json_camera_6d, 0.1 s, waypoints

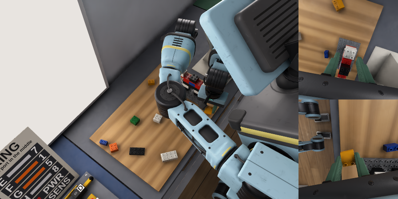R 260 41 1107, 5 56 83, -91 -31 27, 31. L 146 -149 1122, 6 55 84, 59 -69 41, 41. Base. Camera 1741, -6 -55 -83
{"right": {"position": [0.260, 0.041, 1.107], "rotation": [-0.410, 0.769, -0.490, -0.911, -0.313, 0.270], "gripper": 0.031}, "left": {"position": [0.146, -0.149, 1.122], "rotation": [-0.807, -0.469, 0.360, 0.588, -0.694, 0.415], "gripper": 0.041}, "base": [0.000, 0.000, 0.000]}

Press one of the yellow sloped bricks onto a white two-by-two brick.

{"right": {"position": [0.259, 0.029, 1.090], "rotation": [-0.271, 0.807, -0.524, -0.961, -0.196, 0.195], "gripper": 0.001}, "left": {"position": [0.127, -0.134, 1.095], "rotation": [-0.859, -0.396, 0.325, 0.508, -0.734, 0.450], "gripper": 0.041}, "base": [-0.001, 0.000, 0.000]}
